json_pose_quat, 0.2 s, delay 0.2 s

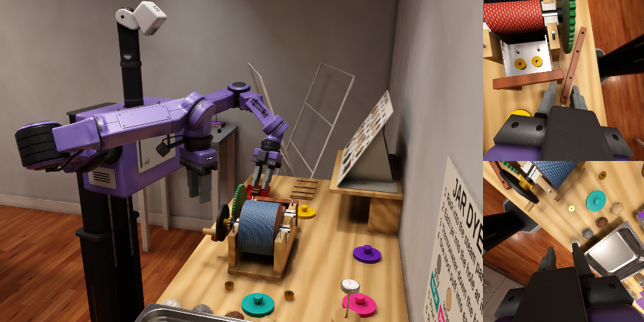R 429 -232 272, 0 1 -100, 91 -41 0, 34. L 402 206 134, -7 -46 -88, -99 14 0, 30. Base. Camera 960 -1078 695, -42 85 -32, 90 44 0
{"right": {"position": [0.429, -0.232, 0.272], "rotation": [0.003, -0.841, -0.542, -0.003], "gripper": 0.034}, "left": {"position": [0.402, 0.206, 0.134], "rotation": [0.183, 0.637, -0.732, 0.157], "gripper": 0.030}, "base": [0.000, 0.000, 0.000]}

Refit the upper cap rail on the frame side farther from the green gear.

{"right": {"position": [0.430, -0.233, 0.271], "rotation": [0.002, -0.841, -0.541, -0.002]}, "left": {"position": [0.397, 0.269, 0.070], "rotation": [0.248, 0.583, -0.749, 0.196]}}
